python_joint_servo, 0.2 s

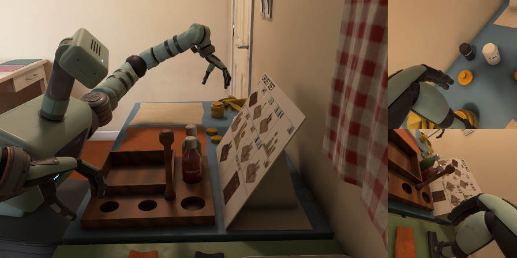R joints 137 142 -80 126 159 -75 -21, 417 -354 172, 38 14 -91, 52 79 34, 40, tips 13 13 104, 18 66 105, 4 65 105. L joints 111 108 -62 79 139 -105 36, 554 507 159, -17 -9 -98, -99 2 17, 76, tips 12 5 105, 18 -84 106, 4 -84 105. Torso joints 45. Base. Camera 671 -783 482, -15 92 -37, 99 15 -2
right.servo_j([2.390, 2.482, -1.399, 2.202, 2.783, -1.304, -0.368])
right.gripper.move(0.040)
right.move_thumb(0.013, 0.013, 0.104)
right.move_index(0.018, 0.066, 0.105)
right.move_middle(0.004, 0.065, 0.105)
left.servo_j([1.941, 1.886, -1.082, 1.377, 2.429, -1.834, 0.634])
left.gripper.move(0.076)
left.move_thumb(0.012, 0.005, 0.105)
left.move_index(0.018, -0.084, 0.106)
left.move_middle(0.004, -0.084, 0.105)
torso.move(0.045)
base.move(0.000, 0.000, 0.000)

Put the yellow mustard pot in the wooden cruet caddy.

right.servo_j([2.389, 2.482, -1.398, 2.202, 2.783, -1.305, -0.368])
right.move_middle(0.004, 0.066, 0.105)
left.servo_j([1.889, 1.869, -1.101, 1.266, 2.420, -1.787, 0.497])
left.move_index(0.018, -0.083, 0.105)
